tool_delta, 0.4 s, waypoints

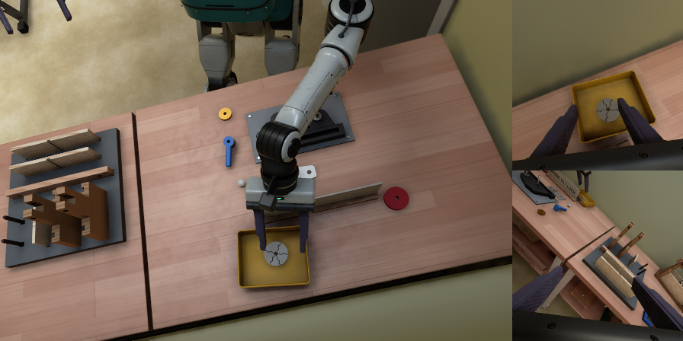R -640 632 654, 31 54 -78, -71 -42 -57, 128. L -56 779 112, -5 83 -55, -100 -1 7, 73. Base. Camera 867, -14 93 34, 99 14 0

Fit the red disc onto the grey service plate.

R500500500 L470372427528494451500 B500500500
